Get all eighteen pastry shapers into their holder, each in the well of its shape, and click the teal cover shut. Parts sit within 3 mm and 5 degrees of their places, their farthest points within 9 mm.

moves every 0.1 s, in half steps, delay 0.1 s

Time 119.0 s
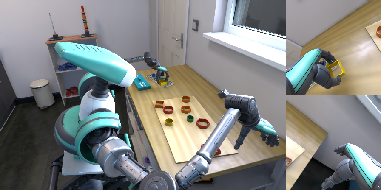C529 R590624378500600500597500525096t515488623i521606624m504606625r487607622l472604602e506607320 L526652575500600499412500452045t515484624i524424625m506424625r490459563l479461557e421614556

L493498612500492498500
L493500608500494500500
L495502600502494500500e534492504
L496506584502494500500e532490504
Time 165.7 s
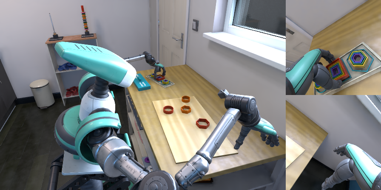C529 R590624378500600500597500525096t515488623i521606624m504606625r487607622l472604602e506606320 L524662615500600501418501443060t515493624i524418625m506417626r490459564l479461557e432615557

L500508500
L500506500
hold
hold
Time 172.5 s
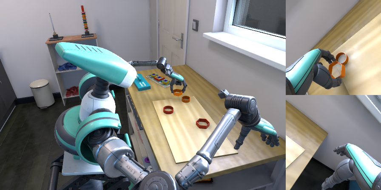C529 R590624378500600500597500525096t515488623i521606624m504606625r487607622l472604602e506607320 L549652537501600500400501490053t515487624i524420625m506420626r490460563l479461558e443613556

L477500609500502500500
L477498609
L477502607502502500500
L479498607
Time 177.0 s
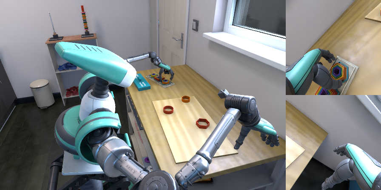C529 R590624378500600500597500525096t515488623i521606624m504606625r487607622l472604602e506606320 L535658596501600502400501493067t515494624i524412625m506412626r490460565l478461559e438615556

L522474417500496502500
L527488402498494502500
L529494394498494500500
L529500390500496500500e504494500
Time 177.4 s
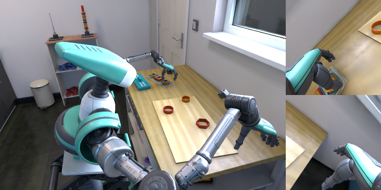C529 R590624378500600500597501525096t515488623i521606624m504606625r487607622l472604602e506606320 L540653579500600501401500489071t515496624i524411625m506410626r490460566l478461560e436614557

L529500390500496500500e512492499
L531500392498494500500e524494498
L529500392498494500500e528496498
L529500392498494500500
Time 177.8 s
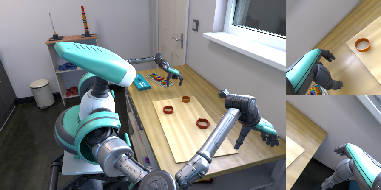C529 R590623378500600500597500525096t515488623i521606624m504606625r487607622l472604602e506606320 L547653556501600501401501485071t515496624i524411625m506410626r490460566l478461560e438613556

L529500392500494500500
L531498392500494500500
L529500392
L529500392498496500500e563490482
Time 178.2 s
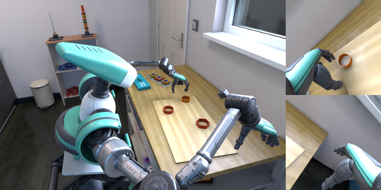C529 R590624378500600500597500525096t515488623i521606624m504606625r487607622l472604602e506607320 L554653533501600501402501481071t515496624i524411625m506410626r490460566l478461560e448613555

L529500392498494500500e568486476
L529500392500494500500
L529500392500494500500
L531500392
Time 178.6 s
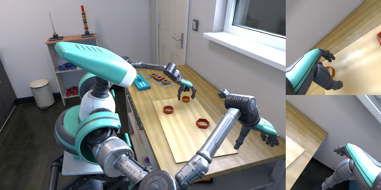C529 R590624378500600500597500525096t515488623i521606624m504606625r487607622l472604602e506606320 L560653510501600500403501478071t515496624i524411625m506410626r490460566l478461560e462610550

L531498392500496500500e577488451
L531500392500494500500e576486445
L529500394500494500500e572490439
L529500398498494500500e569494434
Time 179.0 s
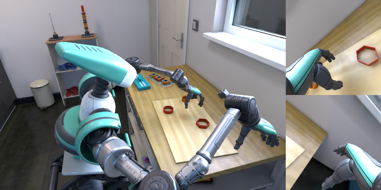C529 R590624378500600500597500525096t515488623i521606624m504606625r487607622l472604602e506607320 L567653487501600500404501474071t515496624i524411625m506410626r490460566l478461560e478608540

L528498404e558494436
L524506417500496500500
L518508433500496498500
L511512455
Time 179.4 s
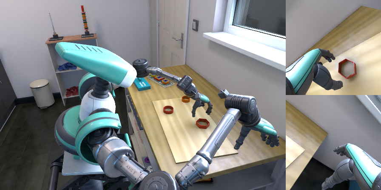C529 R590624378500600500597500525096t515488623i521606624m504606625r487607622l472604602e506607320 L573654468500600500404500471071t515496624i524411625m506410626r490460566l478461560e491608526

L506512472
L503508488500498500500
hold
L500500500
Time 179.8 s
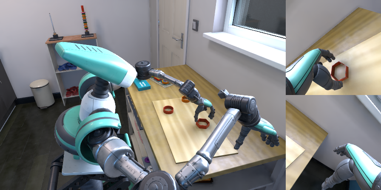C529 R590624378500600500597500525096t515488623i521606624m504606625r487607622l472604602e506607320 L574656462501600500405501469071t515496624i524411625m506410626r490460566l478461560e495609520

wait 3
L498510500
L498522502500502500500
L498528502
L500524500t500497500i500503500m500503500
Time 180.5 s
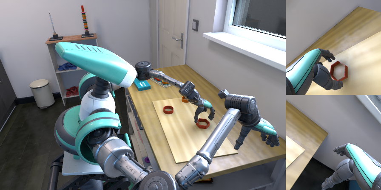C529 R590624378500600500597500525096t515488623i521606624m504606625r487607622l472604602e506607320 L574658462501600500405500470071t515496624i524411625m506410626r490460566l478461560e495610520

L500518500t500495500i500505500m500505500
L500512500m500505500
L498506500t500495500i500505500m500505500
Lt500496500i500505500m500505500
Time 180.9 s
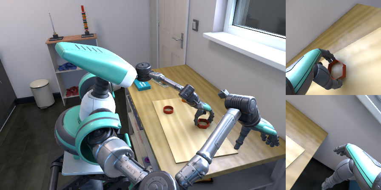C529 R590624378500600500597500525096t515488623i521606624m504606625r487607622l472604602e506607320 L574662463501600500405500470063t515492624i524415625m506414626r490460566l478461560e495612521

Lt500501500i500501500m500505500
Lt500498500m500500499r500500499l501500499
hold
L500496500r500500498l500500498
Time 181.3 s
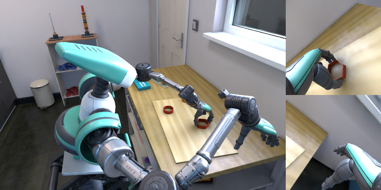C529 R590624378500600500597500525096t515488623i521606624m504606625r487607622l472604602e506607320 L574663462501600500405501470061t515493624i524417625m506417626r490460566l479461560e495612521

L500486500i500501500m500501500e500488498
L500474502e498482500
L497460510e493482508
L492452526500502500500e485480521
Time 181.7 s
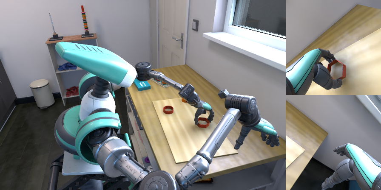C529 R590624378500600500597500525096t515488623i521606624m504606625r487607622l472604602e506606320 L574660463501600500405501470061t515491624i524416625m506416625r490460564l478461558e495610521

L484460555500504500500e469484544
L476474585500504500500e452492563
L471488600500504500500e439502572
L469494606500506500500e431506572
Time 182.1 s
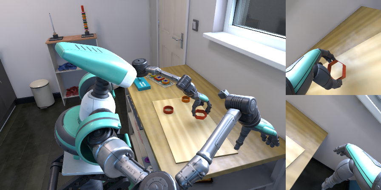C529 R590624377499600500597501525096t515488623i521606624m504606625r487607622l472604602e506607320 L571652473501600500404501472061t515491624i524416625m506416625r490460564l478461558e489607529

L467500608500506502500e427512567
L469500608500506502500e426512559
L469500608500506500500e424508551
L469498608500506500500e423506545
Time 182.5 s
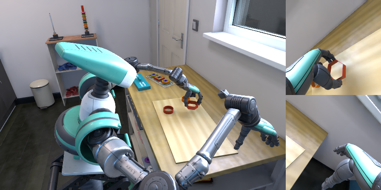C529 R590624378499600500597501525096t515488623i521606624m504606625r487607622l472604602e506607320 L565652496500600500403500476061t515491624i524416625m506416625r490460564l478461558e474609543

L469500608e425506537
L471500606500504500500
L471498606500506500500
L469500608500506502500
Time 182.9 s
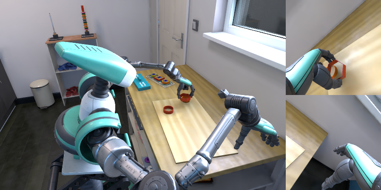C529 R590623378500600500597500525096t515488623i521606624m504606625r487607622l472604602e506606320 L558652519501600500402501480061t515491624i524416625m506416625r490460564l478461558e458611552

L471498608500506500500
L471498608500506500500
L469498608500504500500
L469500608500504500500
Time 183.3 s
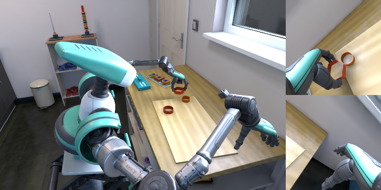C529 R590624378499600500597501525096t515488623i521606624m504606625r487607622l472604602e506606320 L551652542500600500401500484061t515491624i524416625m506416625r490460564l478461558e445613555

L469498608502506500500
L471498608502506500500
L471498608500506500500e480498501
L471500608500506500500e492492501
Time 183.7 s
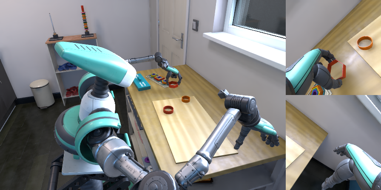C529 R590624378500600500597500525096t515488623i521606624m504606625r487607622l472604602e506606320 L545652565500600500401500488061t515491624i524416625m506416625r490460564l478461558e438614556

L471500604502504498500e496498500
L473502598502504500500e508500501
L476504583502504500500e510500499
L482508567502504500500
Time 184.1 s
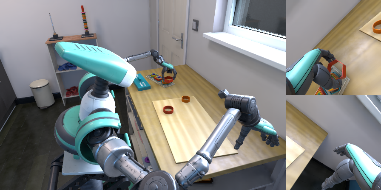C529 R590623378500600500597500525096t515488623i521606624m504606625r487607622l472604602e506606320 L538652587500600500400500491061t515491624i524416625m506416625r490460564l478461558e437613556

L487512545
L492516528500502500500
L495510514
hold
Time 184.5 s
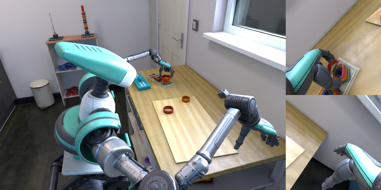C529 R590624378500600500597500525096t515488623i521606624m504606625r487607622l472604602e506606320 L535655597500600500400500494061t515491624i524416625m506416625r490460564l478461558e440614556

hold
hold
L500502498498498500500
L500508498496498500500
L500510500
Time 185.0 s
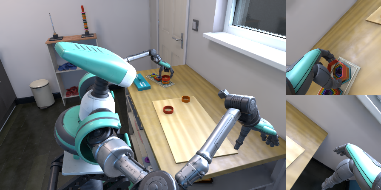C529 R590624378500600500597500525096t515488623i521606624m504606625r487607622l472604602e506606320 L535655598500600500400500493061t515491624i524416625m506416625r490460564l478461558e440614556

L500510500498500500500
L500510500
L498512500
L498514500
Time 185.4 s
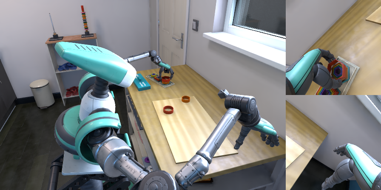C529 R590624378500600500597500525096t515488623i521606624m504606625r487607622l472604602e506606320 L535658598500600498400500493061t515491624i524416625m506416625r490460564l478461558e440615556

L498516500
L500516500
L500516500
L500512500
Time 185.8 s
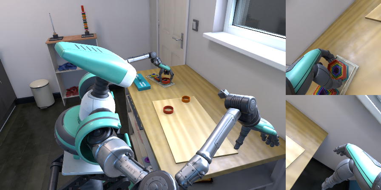C529 R590624378500600500597500525096t515488623i521606624m504606625r487607622l472604602e506606320 L535661598500600498400500493061t515491624i524416625m506416625r490460564l478461558e440616556

L498508500
L498506500
L500504498
L500502498
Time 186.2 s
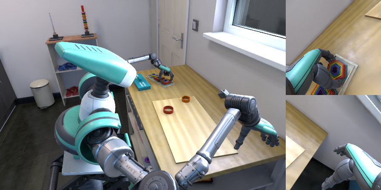C529 R590624378500600500597500525096t515488623i521606624m504606625r487607622l472604602e506606320 L535663598500600498400500493061t515491624i524416625m506416625r490460564l478461558e439616556

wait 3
Lt500499500i500501500
L500498500t499500500i500501500m500501500
Lt500501500i500499500m500499500
Lt500502500i500498500m500498500
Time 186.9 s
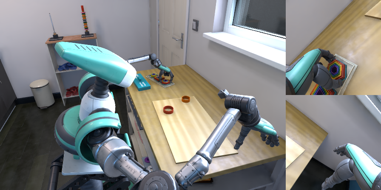C529 R590624378500600500597500525096t515488623i521606624m504606625r487607622l472604602e506606320 L535664598500600498400500493061t515492624i524416625m506416625r490460564l478461558e439616556

L500498500t500503500i500497500m500497500
L500496500t500504500i500495500m500496500
L500488500m500496500r500500501l500500501
L500478500m500497500r500500502
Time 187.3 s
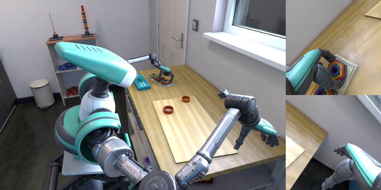C529 R590624378500600500597500525096t515488623i521606624m504606625r487607622l472604602e506606320 L535663598500600498400500493068t515495624i524412625m506412625r490460564l478461558e440616556

L503462492500498500500l501500502
L507452478500494500500t500497500i500503500m500503500
L517458451500490500500t500497500i499501500m500501500l501500500
L527470428500486502500m500501500r500500499l500500499
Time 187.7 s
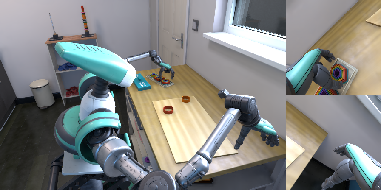C529 R590624378500600500597500525096t515488623i521606624m504606625r487607622l472604602e506606320 L536655595500600498401500490068t515495624i524412625m506412625r490460566l479461560e439615556

L534484410500484502500i500501500m500501500r499500500l499500500
L537494402500482500500t500499500r500500499l500500499
L537500400500482500500r500500501l500500501e506492498
L537500402500482500500t500498500m500501500r500499500l501500500e518490499
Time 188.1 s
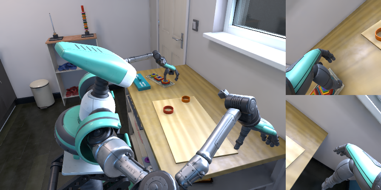C529 R590624378499600500597501525096t515488623i521606624m504606625r487607622l472604602e506606320 L544653576500600499402500478066t515493624i524413625m506413625r490460565l478461559e438614556

Re500500500 L539498402500482500500t500499500r500500501l500500501
L537504402500482502500
L539496400500482500500
L535502402500482500500
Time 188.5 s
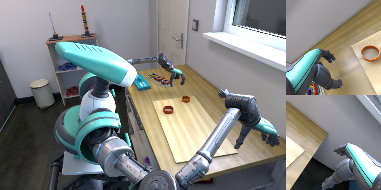C529 R590623378500600500597500525096t515488623i521606624m504606625r487607622l472604602e506606320 L552652555500600499406500466064t515492624i524413625m506414625r490460566l478461560e443611556

L536500406500484500500
L534502412500484500500
L529506424500486500500
L524508439500490500500
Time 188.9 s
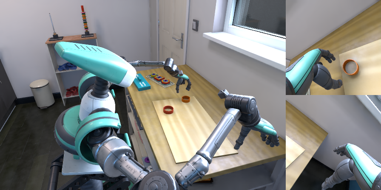C529 R590624378499600500597501525096t515488623i521606624m504606625r487607622l472604602e506606320 L560653536501600499411500455064t515492624i524413625m506414625r490460566l478461560e455611553

L515512459500492500500
L510514475500494500500
hold
hold
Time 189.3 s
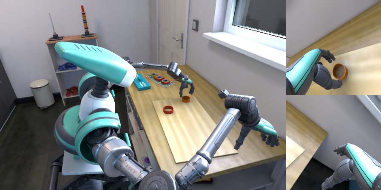C529 R590624378500600500597500525096t515488623i521606624m504606625r487607622l472604602e506606320 L563656528501600499413500450064t515492624i524413625m506414625r490460566l478461560e462611550

hold
hold
L498512500
L498524498
L498528500
